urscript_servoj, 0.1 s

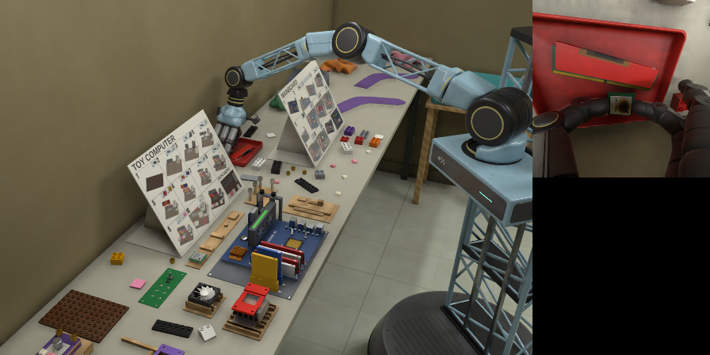R joints 65 76 25 48 -13 57 -103, 635 -716 10, 21 10 -97, 60 77 21, 32, tips 0 -29 158, 30 95 176, 0 26 160, -30 94 176. Torso joints 516. Camera 1098 1171 1015, -27 -82 -50, -95 30 1
servoj([1.1320, 1.3198, 0.4418, 0.8375, -0.2334, 0.9998, -1.7936])
rq_move(202)
set_thumb([0.000, -0.029, 0.158])
set_index([0.030, 0.095, 0.176])
set_middle([0.000, 0.026, 0.160])
set_ring([-0.030, 0.094, 0.176])
set_torso([0.516])

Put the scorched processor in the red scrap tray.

servoj([1.1316, 1.3211, 0.4415, 0.8365, -0.2336, 0.9992, -1.7936])
rq_move(227)
set_thumb([0.000, -0.025, 0.157])
set_index([0.030, 0.094, 0.176])
set_middle([0.000, 0.020, 0.158])
